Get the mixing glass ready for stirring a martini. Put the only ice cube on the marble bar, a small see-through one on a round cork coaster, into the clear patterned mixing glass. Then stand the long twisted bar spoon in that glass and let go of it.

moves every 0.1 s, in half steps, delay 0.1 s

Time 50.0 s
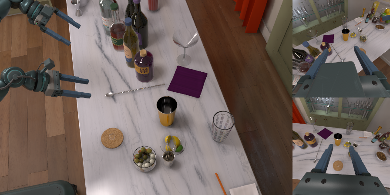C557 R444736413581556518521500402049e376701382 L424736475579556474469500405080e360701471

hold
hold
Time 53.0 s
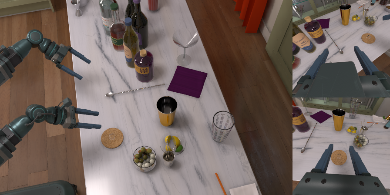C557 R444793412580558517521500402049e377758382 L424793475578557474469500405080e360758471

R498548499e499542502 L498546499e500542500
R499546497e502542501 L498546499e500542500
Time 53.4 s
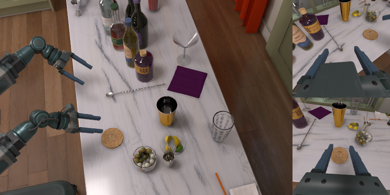C557 R444803412580557517521500402049e377768382 L424803475578557474469500405080e360768471

R499546497e501542503 L498546499e500542500
R499546497e501542503 L498546499e500542500
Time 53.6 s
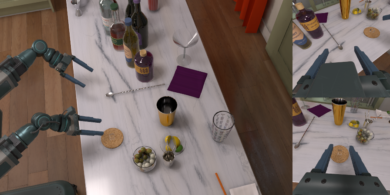C557 R444808412580557517521500402049e377773382 L424808475578557474469500405080e360773471

R498546499e501542503 L499546497e501542498
R498548499e501542503 L499546497e501542498
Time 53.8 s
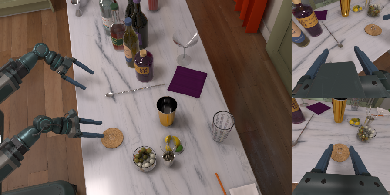C557 R444814412580557517521500402049e377778382 L424814475578557474469500405080e360778471

R499544497e501542503 L499542497e500542500
R501538498e497542501 L498536499e497542501
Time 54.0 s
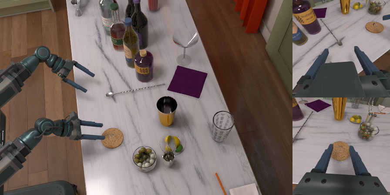C557 R444818412580557517521500402049e377783382 L424818475578557474469500405080e360783471

R500530500e497538501 L498530499e497538501
R498522499e497526501 L499522497e498526499
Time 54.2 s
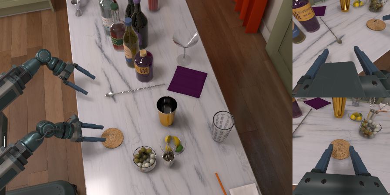C557 R444822412581556518521500402049e376788382 L424822475579556474469500405080e360788471

R499512497e500516500 L499512497e500516500
R499506497e500508500 Le500508500
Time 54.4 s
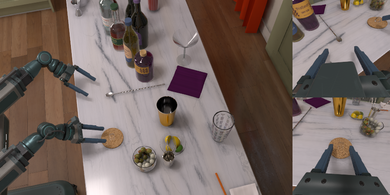C557 R444825412581556518521500402049e376790382 L424825475579556474469500405080e360790471

Re500502500
hold
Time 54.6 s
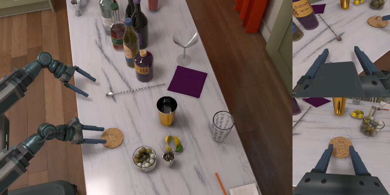C557 R444825412581556518521500402049e376790382 L424825475579556474469500405080e360790471

hold
R503502499500500500500
R506504500499500502500
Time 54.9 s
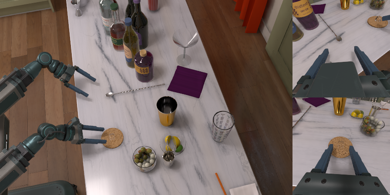C557 R444825412581557517521500402049e377790382 L424825475579556474469500405080e360790471

R512510503498500506500
R518516503498500510500
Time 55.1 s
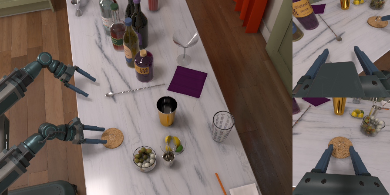C557 R445826413580558517521500402049e379790383 L424825475579556474469500405080e360790471

R522520505498502510500
R522518505498502510500
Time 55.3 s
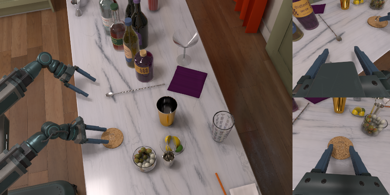C557 R448828413577561517521500402049e383790384 L424825475579556474469500405080e360790471

R518516503498500510500
R514512502499500508469
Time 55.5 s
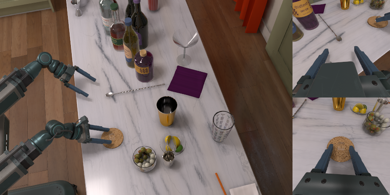C557 R450830414575564516520500402049e386790386 L424825475579556474469500405080e360790471

R508508501
R504504500499500502500
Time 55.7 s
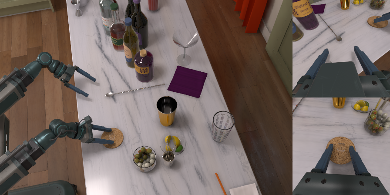C557 R452832414573567515520500402048e388790386 L424825475579556474469500405080e360790471

hold
R501500498500500500500
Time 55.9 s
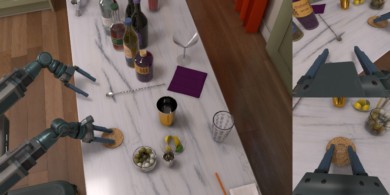C557 R452832414572567515520500402026e388790387 L424825475579556474469500405080e360790471

hold
R500498500
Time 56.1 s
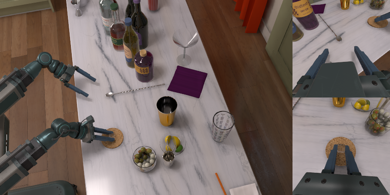C557 R452832415572567515520500402022e389790387 L424825475579556474469500405080e360790471

R500498500500500500495
hold
R501498498
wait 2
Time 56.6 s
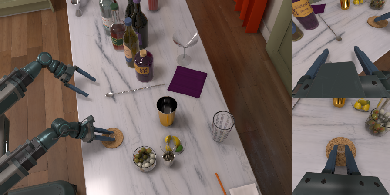C557 R452832415572567515520500402021e389790387 L424825475579556474469500405080e360790471

hold
R499494497 L501494498
R499484497e500488500 L501484498e500488500
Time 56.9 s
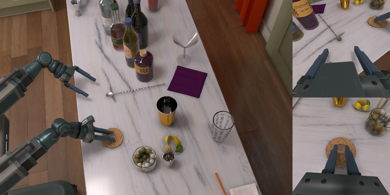C557 R452832414572568515520500402021e389789387 L424825475579556474469500405080e360789471

R498470499e500472500 L498470499e500472500
R498454499e498462499 L498454499e497462501
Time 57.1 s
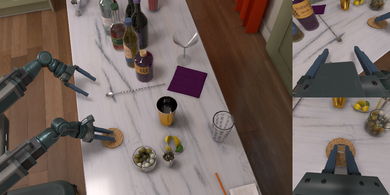C557 R452829415572568515520500402021e389787387 L424822475579556474469500405080e360787471

R498444499e494456498 L499444497e496456500
R499440497500500500500e494456498 L499440497e496456500
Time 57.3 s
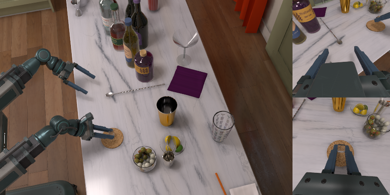C557 R452822415573566515520500402021e388782387 L424815475580555474469500405080e359782471

R501442498e496456499 L498444499e496456500
R500446500e498458499 L498448499e498458499
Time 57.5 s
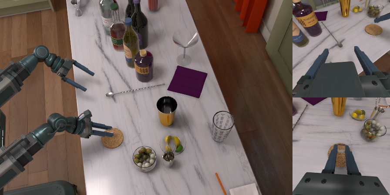C557 R452818415574566515520500402021e388777386 L424811475580554474469500405080e359777471

R498450499e500458500 L499450497e500458500
R499448497e498458499 L499448497e498458499
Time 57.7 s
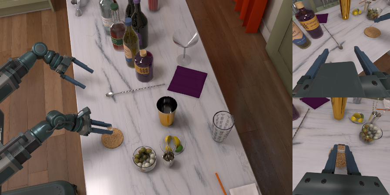C557 R452813415574566515520500402021e388772387 L424806475580554474469500405080e359772471

R499448497e499458497 L499448497e500458500
R499454497e502458501 L499454497e502458501
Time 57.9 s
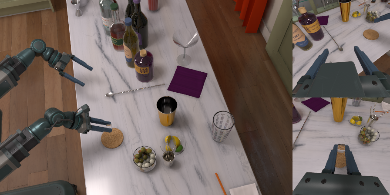C557 R452808415574566515520500402021e388767387 L424801475580554474469500405080e359767471

R499468497e506464502 L499468497e504464500
R499484497 L500484500
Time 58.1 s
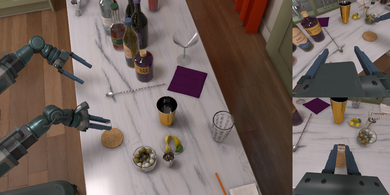C557 R452804415573567515520500402021e389762387 L424797475579556474469500405080e359762471

hold
hold
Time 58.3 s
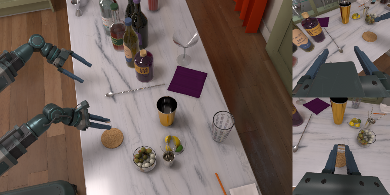C557 R452804414572567515520500402021e389762387 L424797475579556474469500405080e360762471

hold
hold
R509496499 L499496497
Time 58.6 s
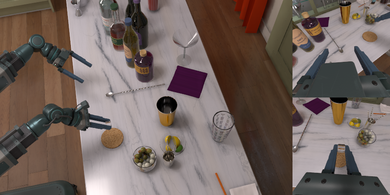C557 R452804414573567515520500402021e389762387 L424797475579556474469500405080e360762471

R520494497501500498500
R538492496501502498500
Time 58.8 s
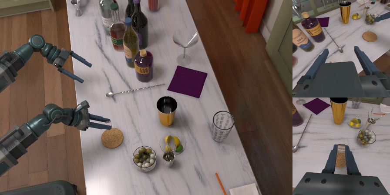C557 R454804415573567515520500402021e390762387 L424797475579556474469500405080e360762471

R557490497500502496500
R579488497500502494500
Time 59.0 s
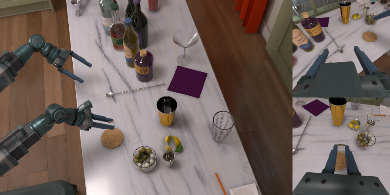C557 R459803414573566514520500402021e396762388 L424797475579556474469500405080e360762471

R593486494501502492500
R599484495502504490500
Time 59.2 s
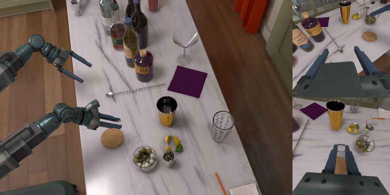C557 R471802414575564514519499402021e404762388 L424797475579556474469500405080e360762471

R601482496502504490500
R604482494502502490500
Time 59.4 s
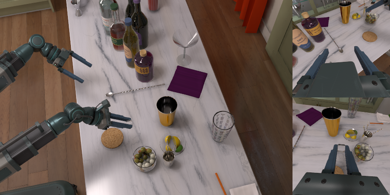C557 R480801414577562513517499402021e414762390 L424797475579556474469500405080e360762471

R604482494502502490500
R602482494502504490500
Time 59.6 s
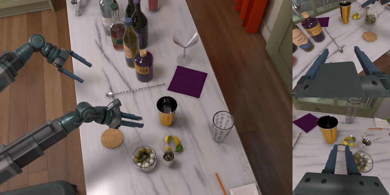C557 R492799413579560513517499401021e423762390 L424797475579556474469500405080e360762471

R602482494502504490500
R602482494501502492500
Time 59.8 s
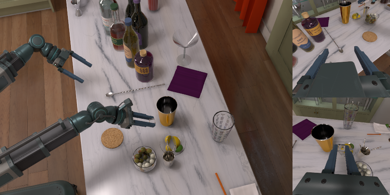C557 R504798413581557512515499401021e433762391 L424797475579556474469500405080e360762471

R601482496501502492500
R604480494502504490500
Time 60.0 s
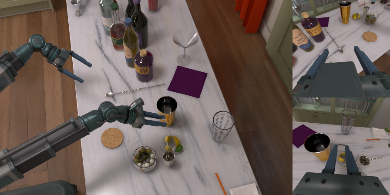C557 R518796412583554512514499401021e444762392 L424797475579556474469500405080e360762471

R601480496502504490500
R599482495502502490500
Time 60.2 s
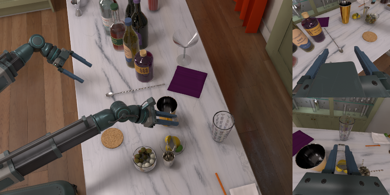C557 R530794412585551511513500401021e454762393 L424797475579556474469500405080e360762471

R593482494501502492500
R580484494501502492500
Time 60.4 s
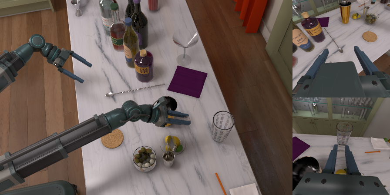C557 R538793411586549510512500401021e463762393 L424797475579556474469500405080e360762471

R564486496502502494500
R542488498502500494500
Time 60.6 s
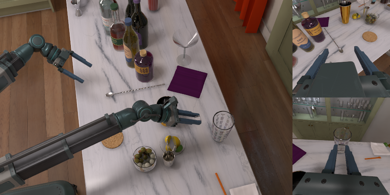C557 R547792411587548510511500401021e470762393 L424797475579556474469500405080e360762471

R523490496
R510494497
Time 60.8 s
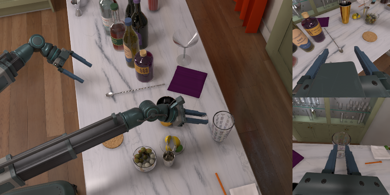C557 R551791411588546510511500401021e473762393 L424797475579556474469500405080e360762471

hold
hold
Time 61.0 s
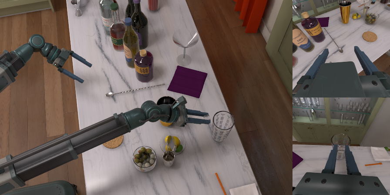C557 R552791411588546510512500401021e473762393 L424797475579556474469500405080e360762471

R496496499
hold
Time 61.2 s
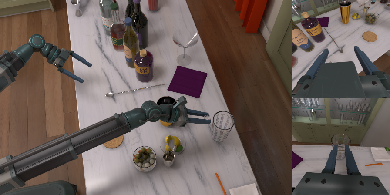C557 R552791411588546510512500401021e473762393 L424797475579556474469500405080e360762471

hold
R498496499
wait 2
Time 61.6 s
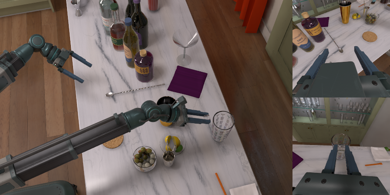C557 R552791411588546510512500401021e473762393 L424797475579556474469500405080e360762471

R504496500
R516498502500502500500
R533500505499502502500
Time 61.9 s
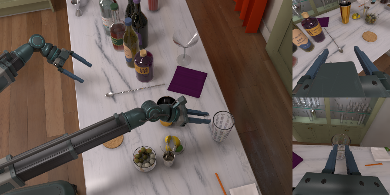C557 R553791411588546510511500401021e475762394 L424797475579556474469500405080e360762471

R547504506499500504500
R556512505499500508500
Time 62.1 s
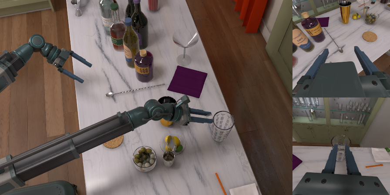C557 R557791412588547509511500401021e481762395 L424797475579556474469500405080e360762471

R560520507499500513500
R550530505500500517500
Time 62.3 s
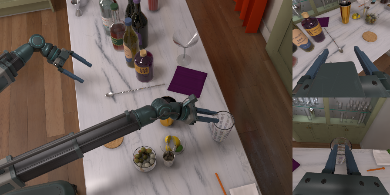C557 R564793413586550509511500401021e489762397 L424797475579556474469500405080e360762471

R536536502498500521500
R520532499496500520500
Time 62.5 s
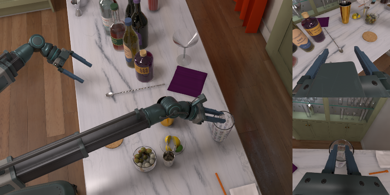C557 R570797414582556509511500401021e496762398 L424797475579556474469500405080e360762471

R509524499498500516500
R503514499500500511500
